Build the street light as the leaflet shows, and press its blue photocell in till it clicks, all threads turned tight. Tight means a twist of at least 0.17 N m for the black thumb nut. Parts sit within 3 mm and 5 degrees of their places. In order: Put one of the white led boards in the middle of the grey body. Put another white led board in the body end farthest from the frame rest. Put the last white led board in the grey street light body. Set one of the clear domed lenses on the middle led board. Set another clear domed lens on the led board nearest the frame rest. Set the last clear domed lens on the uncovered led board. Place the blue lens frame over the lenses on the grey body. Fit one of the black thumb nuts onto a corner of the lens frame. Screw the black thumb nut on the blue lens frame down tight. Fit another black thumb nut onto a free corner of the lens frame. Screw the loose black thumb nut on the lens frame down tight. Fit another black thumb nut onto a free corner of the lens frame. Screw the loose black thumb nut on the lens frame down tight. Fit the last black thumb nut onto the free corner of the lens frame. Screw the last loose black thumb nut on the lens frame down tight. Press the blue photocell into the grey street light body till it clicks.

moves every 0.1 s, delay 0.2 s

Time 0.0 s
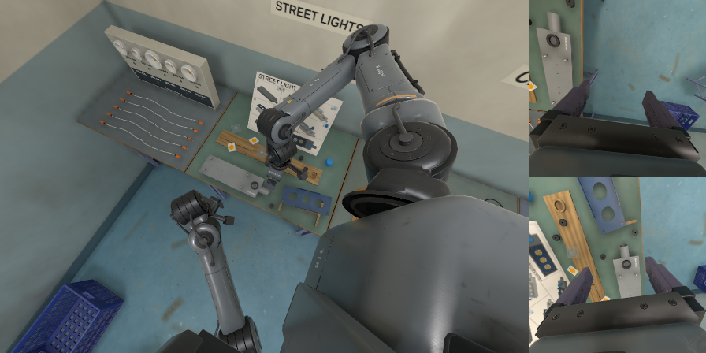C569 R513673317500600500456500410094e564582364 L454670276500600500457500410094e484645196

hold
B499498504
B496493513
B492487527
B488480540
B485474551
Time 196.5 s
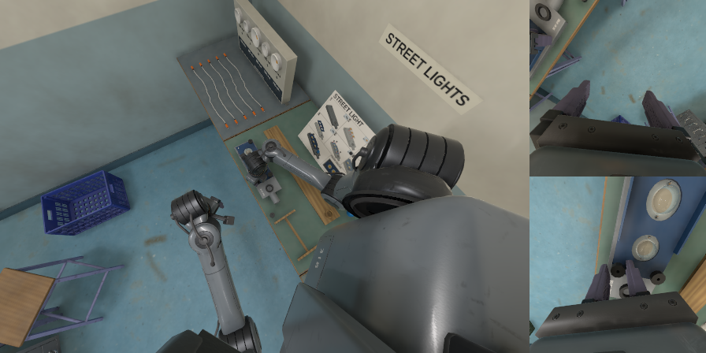C570 R491722325500600499561501579031e561652292 L453672272500600500458500409094e484647193

R500500500500501500500
R500500500500502500500
R499500500500507500493
R499500500500525500500e499503483
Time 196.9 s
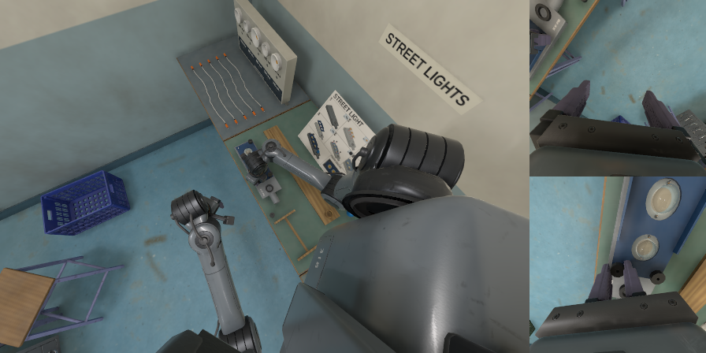C570 R491722325500600499562501579024e561652292 L453672272500600500458500409094e484647193

R499500500500544500500
R499500500500553500500
R499500500500555500500
R499500500500556500500
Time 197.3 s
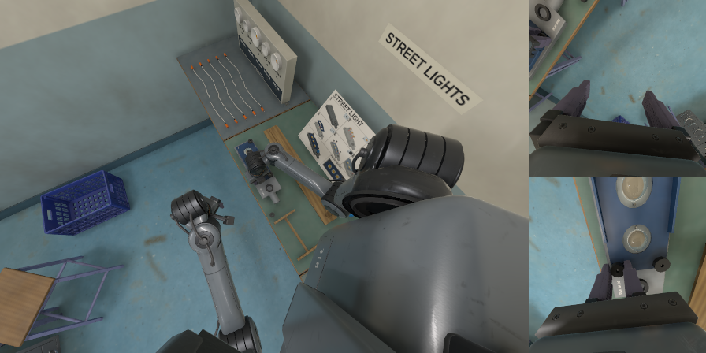C570 R491722325500600500590500543024e561652286 L453672272500600500458500409094e484647193

R499500500499555500500
R499500500499555500500
R500500500500555500500
R500500500500555500500
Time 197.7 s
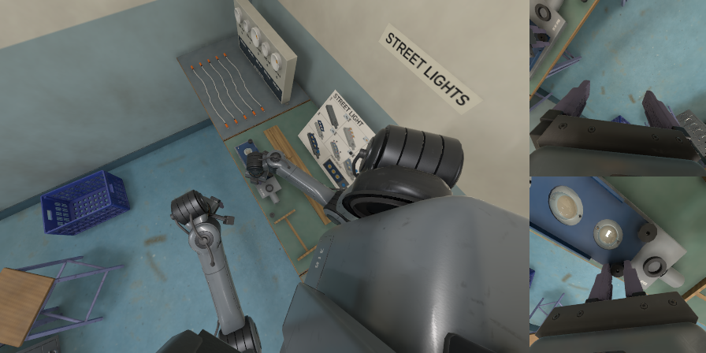C570 R491722325500600500593500462024e562652278 L453672272500600500458500409094e484647193

R500500500499555500500
R500500500499555500500
R500500500500555500500
R500500500500554500500
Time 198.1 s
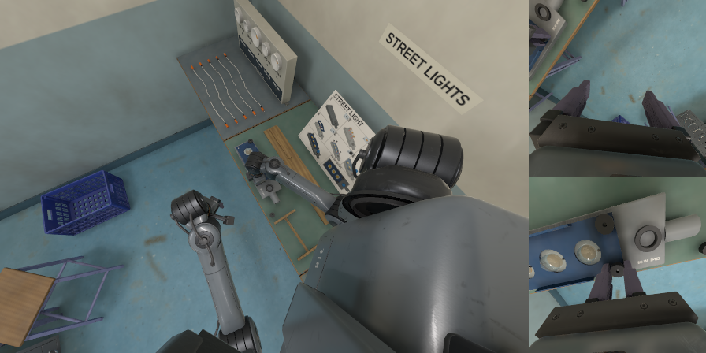C570 R491722325500600500534500406024e563652274 L453672272500600500458500409094e484647193

R500499499499554500500
R500499499499554500500
R500499499499554500500
R500499499499554500500
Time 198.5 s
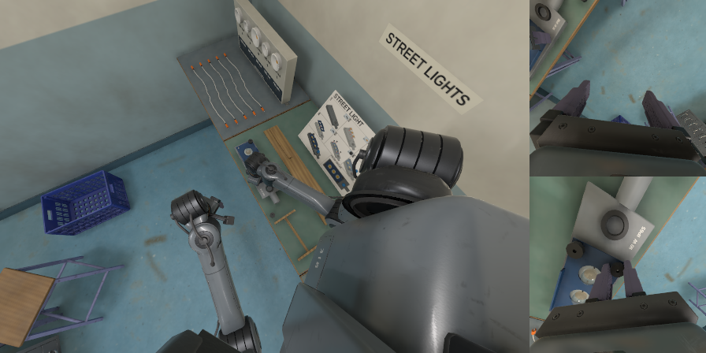C570 R491722325500600500453500411024e562652272 L453672272500600500458500409094e484647193

R500499499499554500500
R500499499499554500500
R500499499499554500500
R499499500500555500504
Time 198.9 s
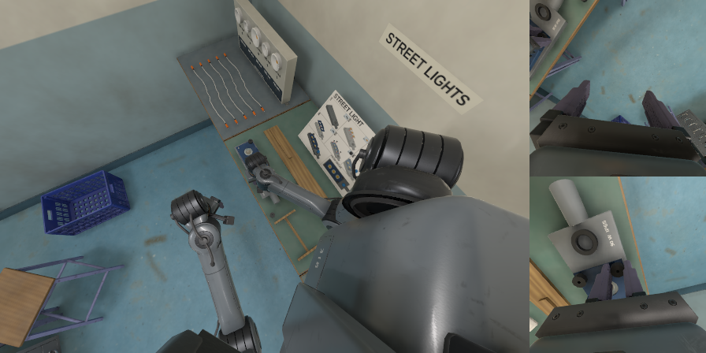C570 R491722325500600500403500474024e560652271 L453672272500600500458500409094e484647193

R499500501500551500500
R500500501500532501500
hold
hold
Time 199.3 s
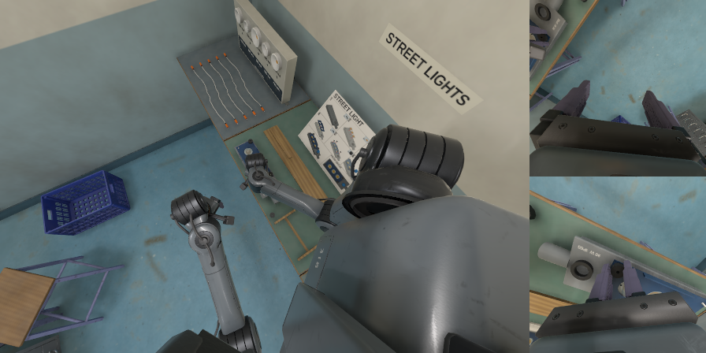C570 R491722325500600499412500547024e554653271 L453672272500600500458500409094e484647193

hold
hold
R500500500500501500510
hold
hold
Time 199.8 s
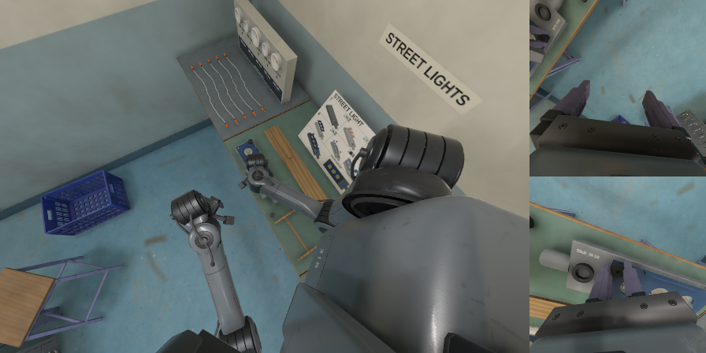C570 R491722325499600500414500550024e553652269 L453672272500600500458500409094e484647193

hold
R500494500500496500500
R500485500500489500500
R501480499500479500500
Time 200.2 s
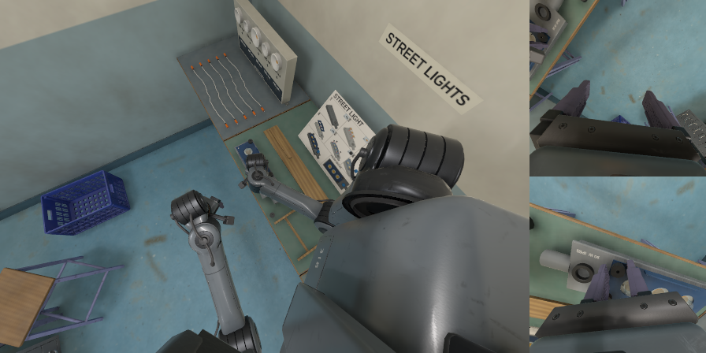C570 R491722325499600499414500551034e553652269 L453672272500600500458500409094e484647193

R502481496500466499500
R503485492500457500500
R505490488500455500500
R506495486500456500500
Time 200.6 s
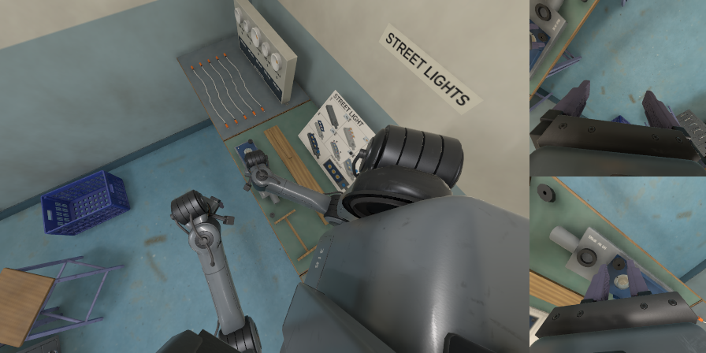C570 R491714324500600500401500513034e561652276 L453672272500600500458500409094e484647193

R507498486500456500500
R506500486500455500500
R506501486500455500500
R506501487500456500500
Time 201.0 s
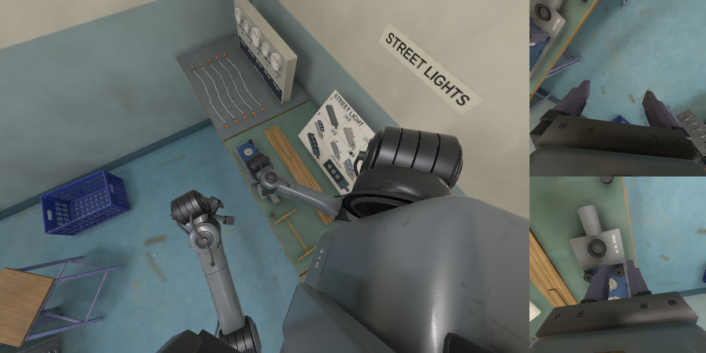C570 R494712318500600500415500447034e569651273 L453672272500600500458500409094e484647193

R506501488500456500500
R506502488499455500500
R505502487499455500500
R505501487500456500500
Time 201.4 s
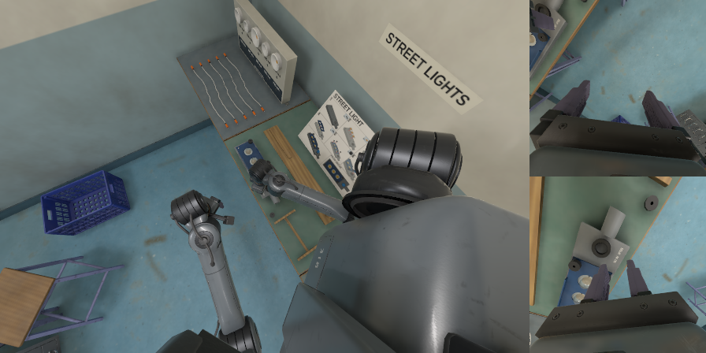C570 R497712312500600500468500405034e575649269 L453672272500600500458500409094e484647193

R506501488500456500500
R506501488500455500500
R505501488500455500500
R505501488500456500500
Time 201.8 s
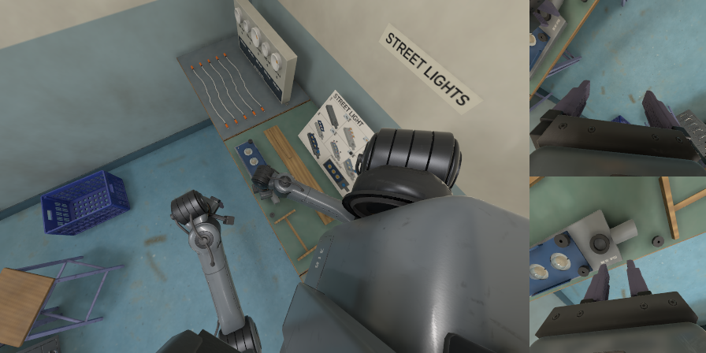C570 R499713307500600500536500407034e578648266 L453672272500600500458500409094e484647193

R505501488500456500500
R506502488500456500500
R506501488499456500500
R505501487499455500500
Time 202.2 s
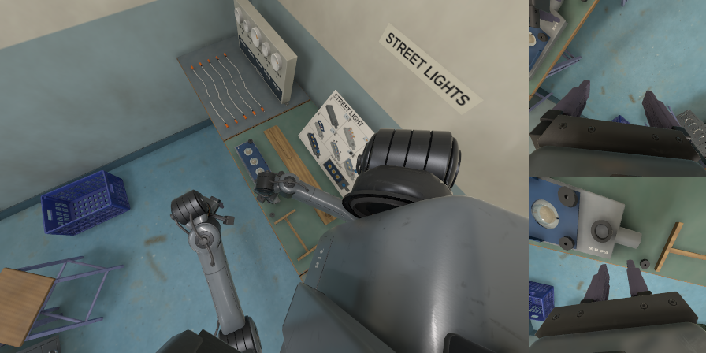C570 R501713301500600501587500450034e582647266 L453672272500600500458500409094e484647193

R505501486500455500500
R506501487500456500500e510497506
R506501488500456500500
R506502487500455500500
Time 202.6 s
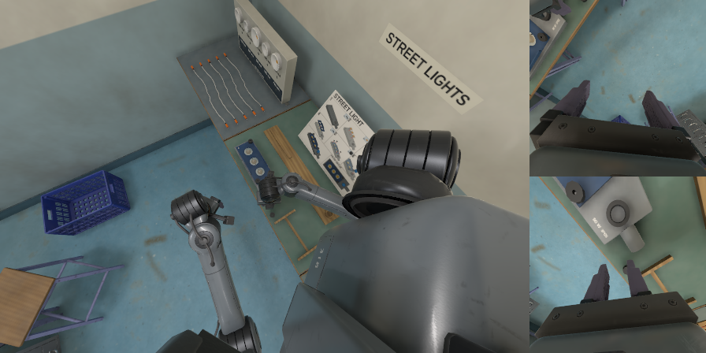C570 R504714296500600501599500517034e585646267 L453672272500600500458500409094e484647193

R506503487500455500500
R506505487499456500500
R505508487499456499500
R503511489500456500500
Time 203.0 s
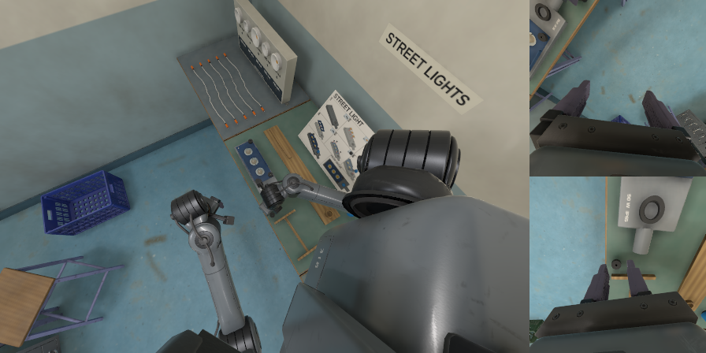C570 R506714291500600501572500570034e589645273 L453672272500600500458500409094e484647193

R503515492500456500500e499497553
R503517496500460500500e494495551
R501518497499469500500e490494546
R501514499499480500500
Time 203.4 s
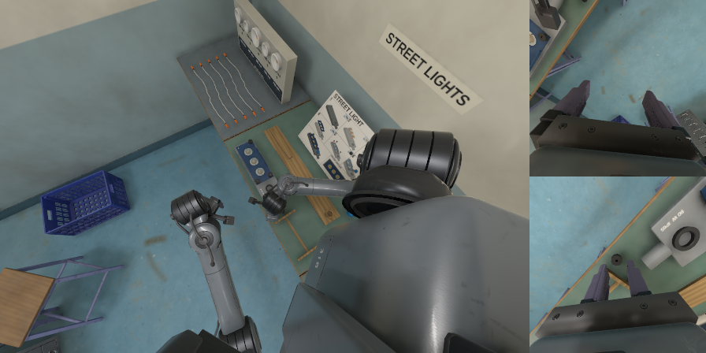C570 R508720286500600501504499600034e589644290 L453672273500600500458500409094e484647193

hold
hold
R500500499
R500500500500500500500
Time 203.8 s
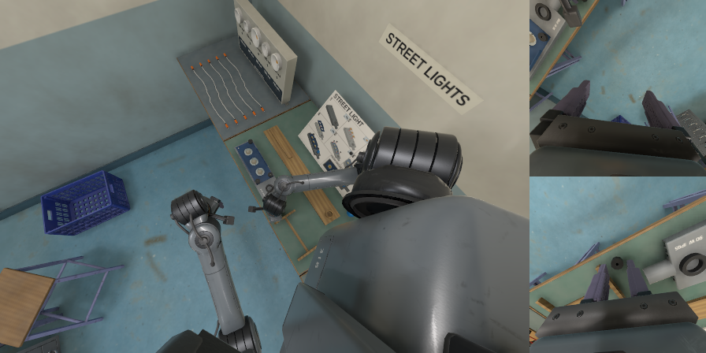C570 R508725285500600500479500598034e585642305 L453672272500600500458500409094e484647193

hold
hold
hold
R499509500500502500500
R499517501500503500500
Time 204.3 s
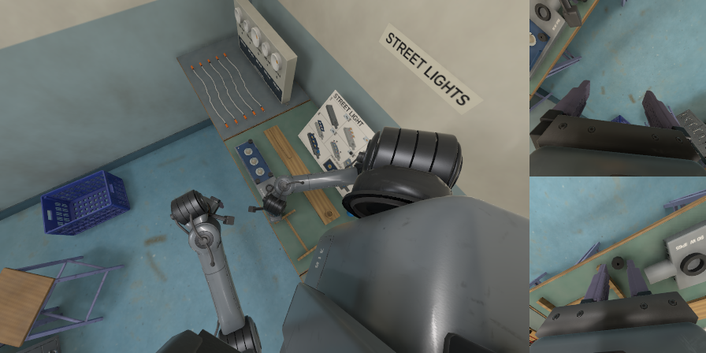C570 R509725285500600500479500598034e586642305 L453672272500600500458500409094e484647193

R500516502500502500500
R500512501
R500507500
hold
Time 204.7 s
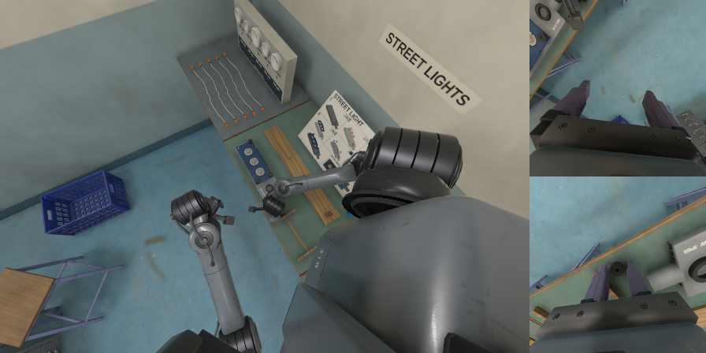C570 R508731286500600500482500598034e584642308 L453672272500600500458500409094e484647193

hold
hold
R501500500500500500486
hold
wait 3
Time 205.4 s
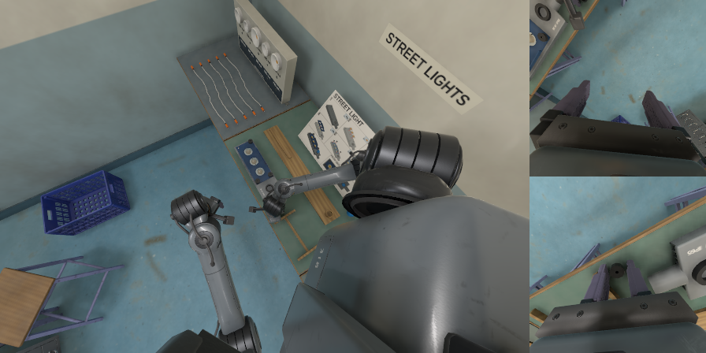C570 R508732286500600500482500598034e583641309 L453672272500600500458500409094e484647193

hold
R500500500500500500494
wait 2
Re497499505
R499500499e490497516
Re484494525
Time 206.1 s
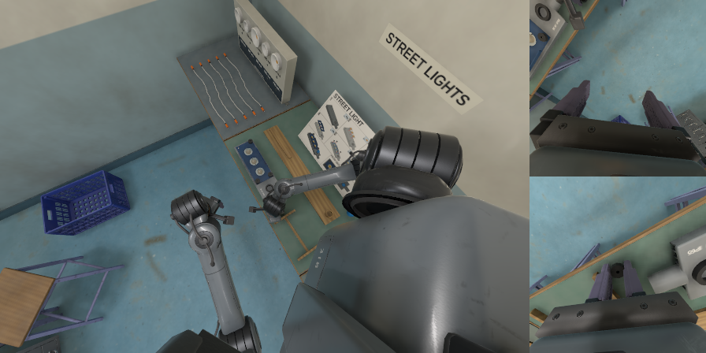C570 R508732285500600500482500598024e583641309 L453672272500600500458500409094e484647193

Re482493527
Re481492526
Re480492525
Re479491524
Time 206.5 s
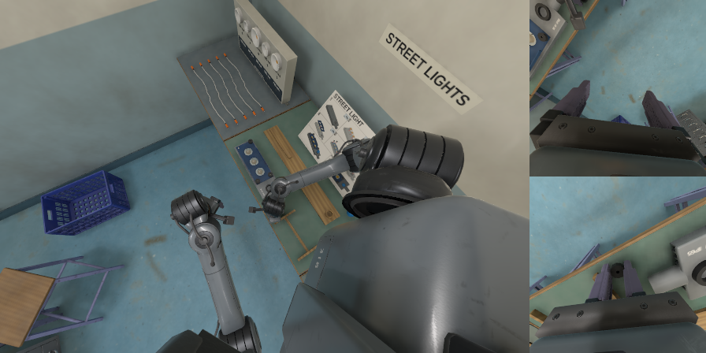C570 R508732285500600500482500598024e577639319 L453672272500600500458500409094e484647193

Re479490522
Re478489520
R500500500e477489519
Re477489518
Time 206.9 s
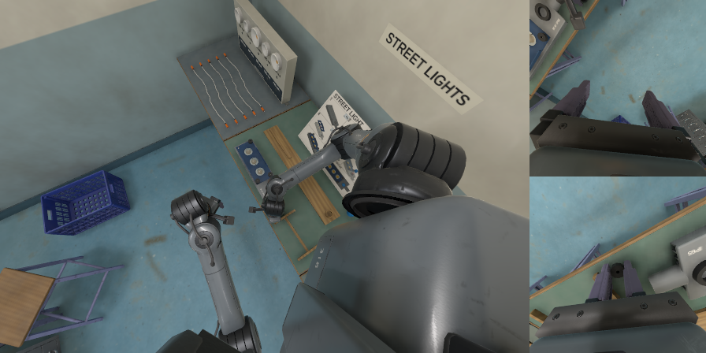C570 R508732285500600500482500598024e568635329 L453672272500600500458500409094e484647193

Re477489516
Re476489515
Re475489513
Re475488512
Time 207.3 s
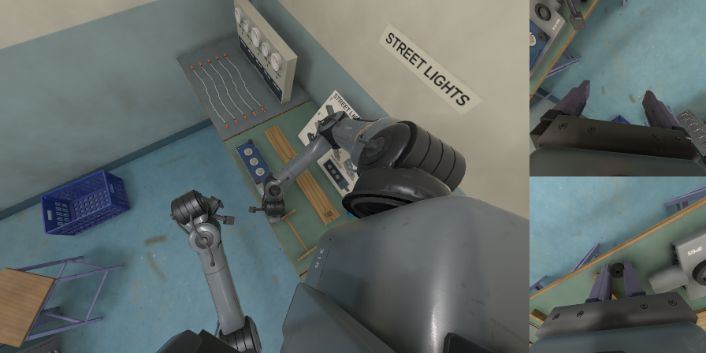C570 R508732285500600500482500598024e558630337 L453672272500600500458500409094e484647193

Re475487510
Re474487509
R500500500e473488507
Re472487506
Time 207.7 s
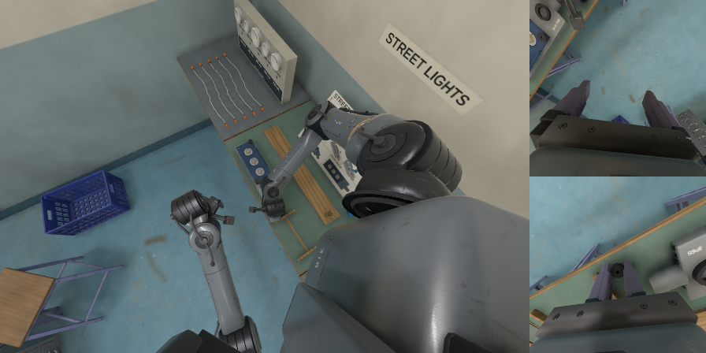C570 R508732285500600500482500598024e547625342 L453672272500600500458500409094e484647193

Re472487504
R500491500e481487506
R500478501500499500500
R497467508500496500500
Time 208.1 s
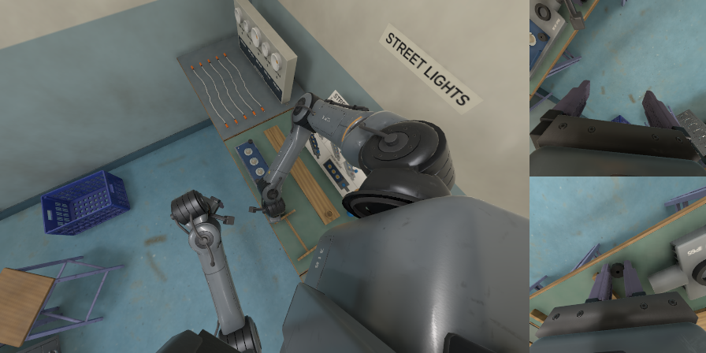C570 R508732285500600500482500598024e535619344 L453672272500600500458500409094e484647193

R492461518500494500500
R486469531500493499500
R481482540500492499500
R478492545500492500500
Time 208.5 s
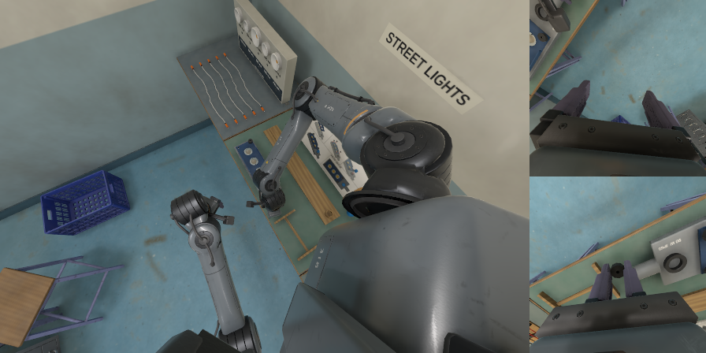C569 R505712297499600500476500597024e534606356 L453667278500600500457500409094e483643199

R478497548500491500500
R477498548500491500500
R477498548500491500500
R477498548500490500500
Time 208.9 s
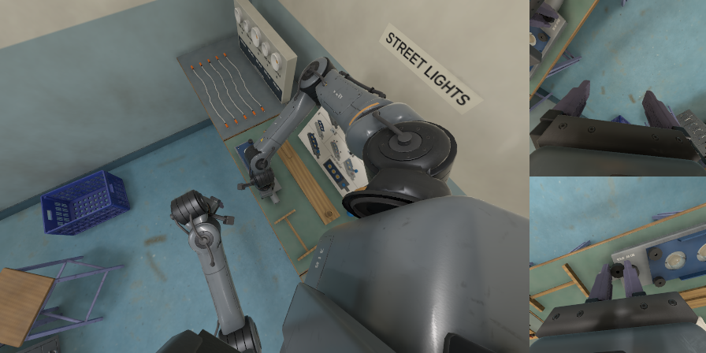C569 R496709317500600500463500593024e537597362 L453667278500600500457500409094e483643199

R477499548501490500500
R478499547501490500500e492489502
R478498547500491500500
R477498548500491500500
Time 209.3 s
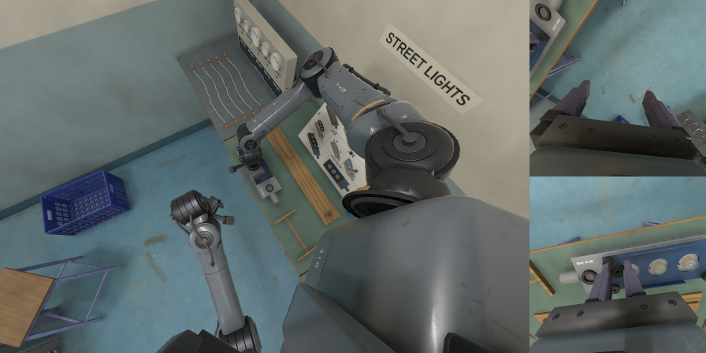C569 R486708338500600500450500587024e537591364 L453667278500600500457500409094e483643199

R477498547500491500500
R477498547500491501500
R478498547500491501500
R479501546500492500500
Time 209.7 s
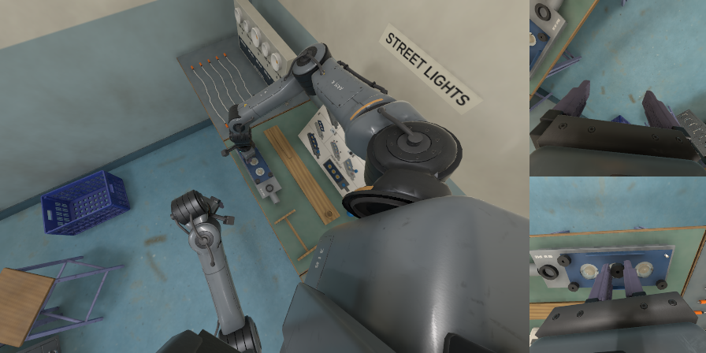C570 R478712350501600500439501580024e532593358 L453672272500600500458500409094e484647193

R480505543501493500500e469503488
R485511529501495500500
R493517514501497500500
R500515504
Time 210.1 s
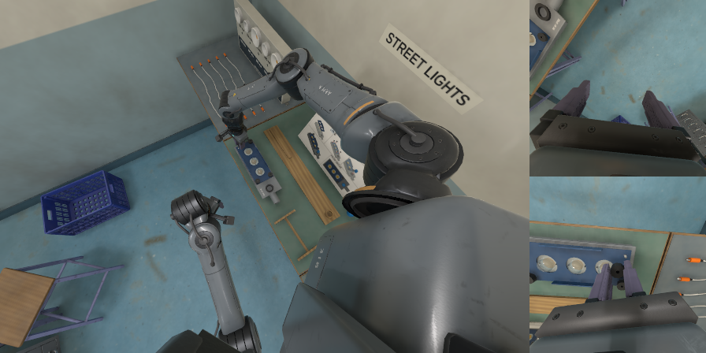C569 R467708378500600500429500571024e521589360 L453667278500600500458500409094e483643199

R501507500
hold
hold
hold
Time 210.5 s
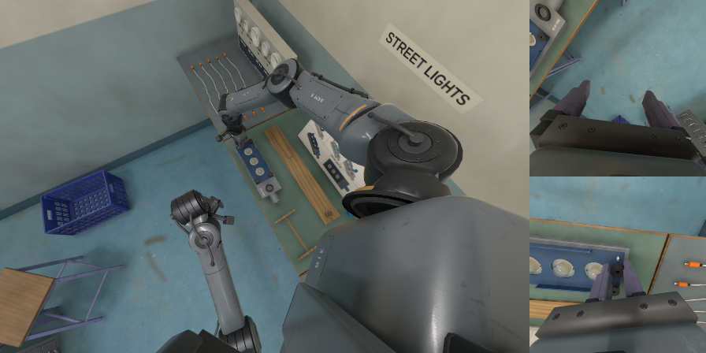C569 R466713380500600500428500570024e516593356 L453667279500600500457500409094e483643199

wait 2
R497502498
R494503496
R495503496
R497502498
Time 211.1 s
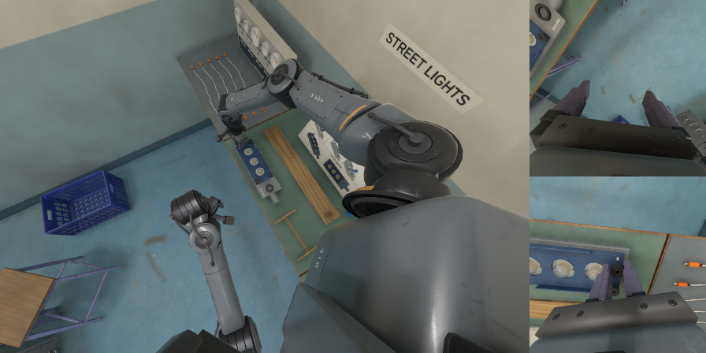C569 R466713380500600500428500570024e516593356 L453667279500600500457500409094e483643199

R499502500
R500503500
R500504500
R500504500
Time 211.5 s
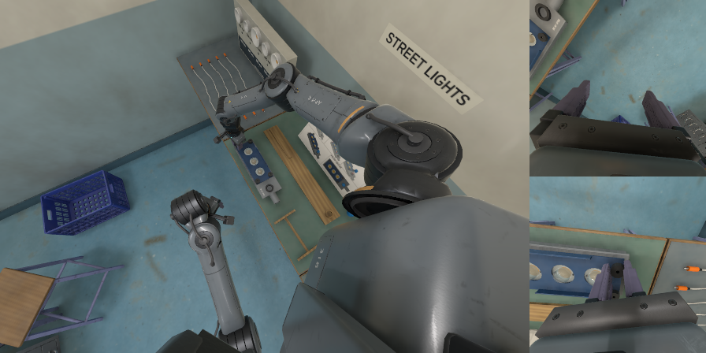C569 R464714379500600500428500570024e514595354 L453667278500600500457500409094e483643199

R500505500
R500505500
R500503500
hold
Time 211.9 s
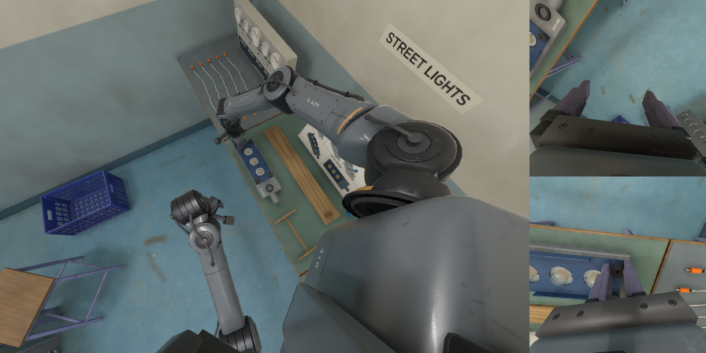C569 R464716379500600500428500570024e513596353 L453667278500600500457500409094e483643199

hold
R500502500500522500500
R500502500500544500500
R500502500500551500500
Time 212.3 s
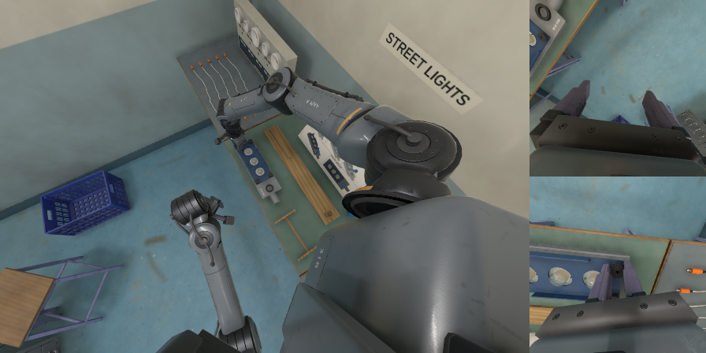C569 R464717379500600500431500573024e513596353 L453667279500600500457500409094e483643199

R500502500500552500500
R500502500500552500500
R500502500500552500500
R500502500500553500500
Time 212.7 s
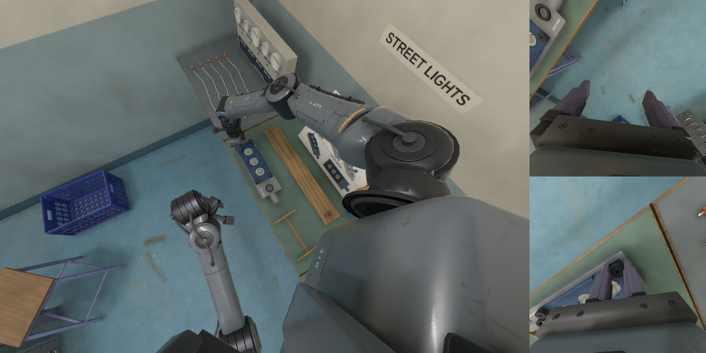C569 R464717379500600500491500600024e515600352 L453667278500600500457500409094e483643199

R500502500500553500500
R500502500500552500500
R500502500500552500500
R500502500500552500500
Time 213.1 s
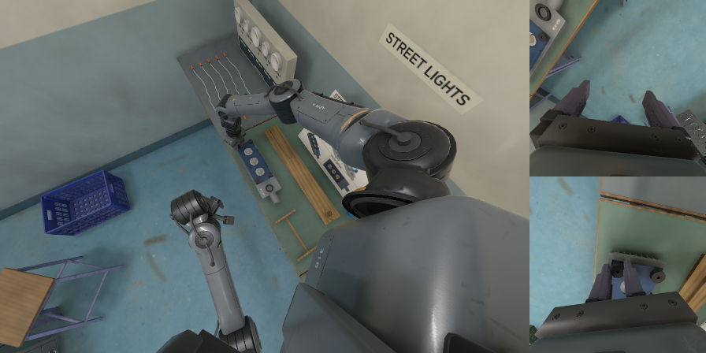C569 R464717379500600500571500570024e517604351 L453667278500600500457500409094e483643199

R500502500500553500500
R500502500500553500500
R500502500500552500500
R500502500500552500500
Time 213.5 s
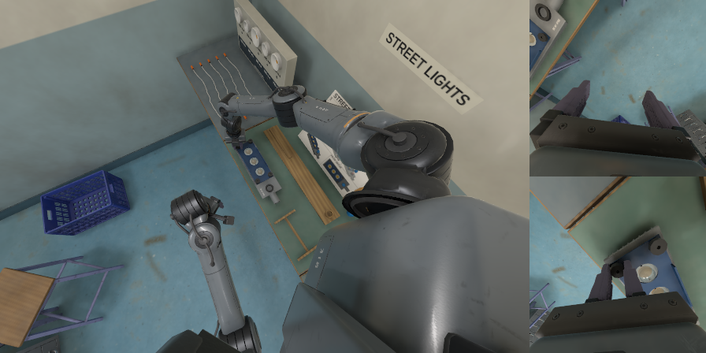C569 R464717379500600500600500499024e519607350 L453667278500600500457500409094e483643199

R500502500500553500500
R500502500500552500500
R500502500500552500500
R500502500500553500500
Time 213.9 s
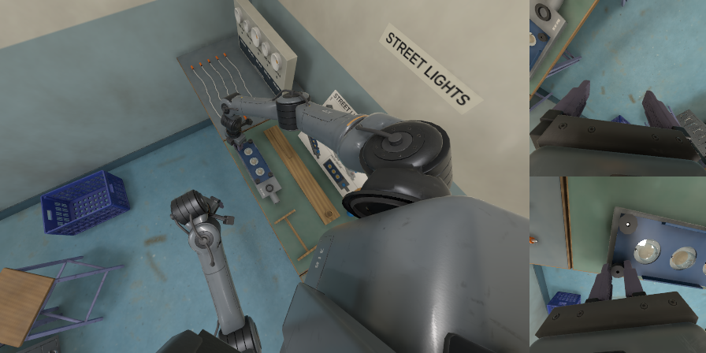C569 R464717379500600500577500436024e520610348 L453667278500600500457500409094e483643199

R500502500500553500500
R500502500500552500500
R500502500500552500500
R500502500499553500500
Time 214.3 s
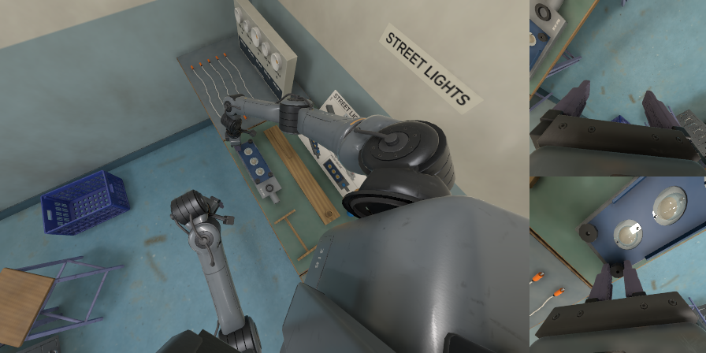C569 R464717379500600500499500400024e522613347 L453667278500600500457500409094e483643199

R500502500499553500500
R500502500500552500500
R500501500500549500500
R500501500500531500500
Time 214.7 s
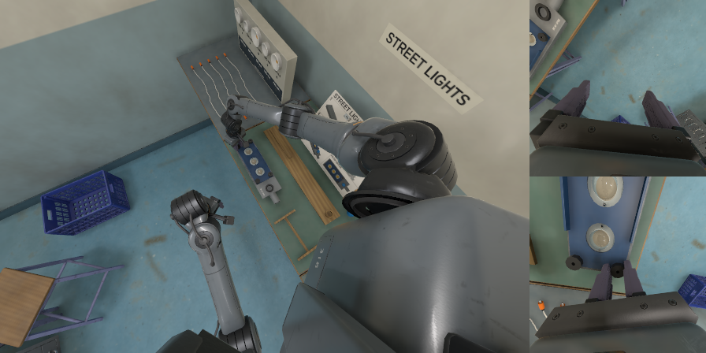C569 R464717379500600500429500430024e523616345 L453667278500600500457500409094e483643199

hold
R500501500500502500500
hold
R500501500500500500510
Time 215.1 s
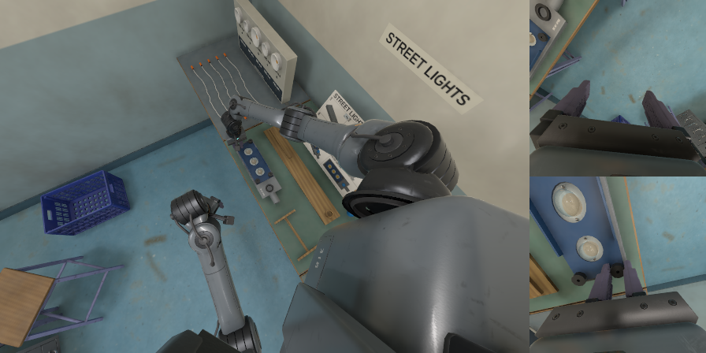C569 R464717379500600500408500460024e524619343 L453667278500600500457500409094e483643199

R500501500500500500507
hold
R499501500500498500500
R499501500500493500500
R499500500500474501500
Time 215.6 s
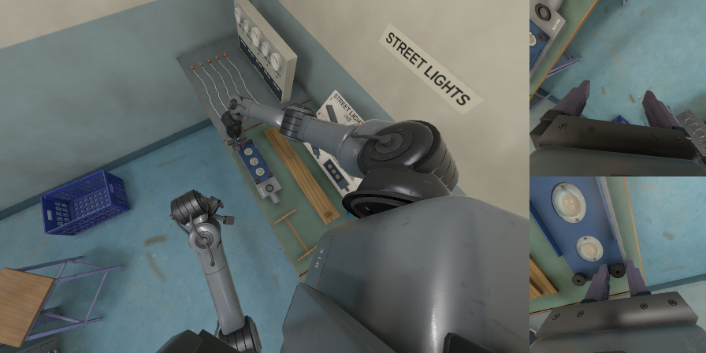C569 R464717379500600500408500460034e524619343 L453667278500600500457500409094e483643199

R500499500500455501500
R500499500501447500500
R500500500500446500500
R500500500500445500500
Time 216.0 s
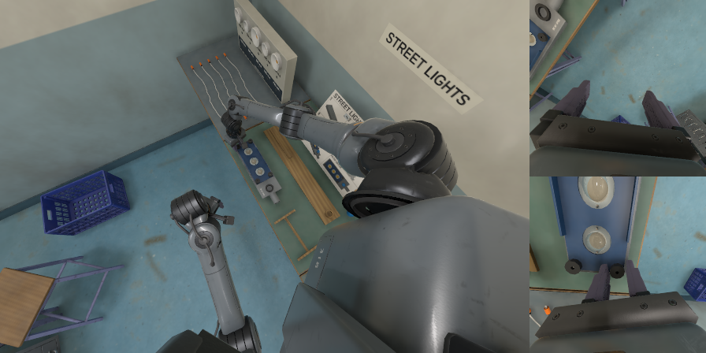C569 R464717378499600500429499429031e524617344 L453667278500600500457500409094e483643199

R500500501500445500500
R500500500500446500500
R500500500500446500500
R501500500500445500500
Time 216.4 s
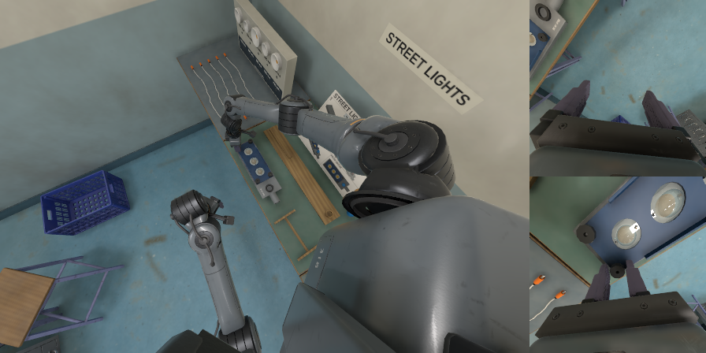C569 R464717378500600500515500401031e522614346 L453667278500600500457500409094e483643199

R500500500500445500500
R500500500500445500500
R500500500500446500500
R500500500500446500500
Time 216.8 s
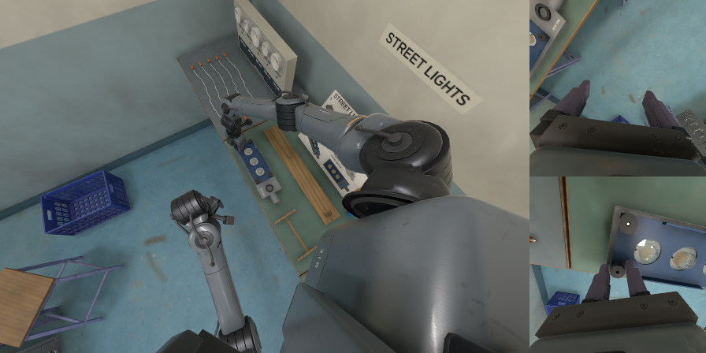C569 R464717378500600500584500445031e520611348 L453667278500600500457500409094e483643199

R500500500500445501500
R500500500500445501500
R500500500500445500500
R499500500500445500500e494488503
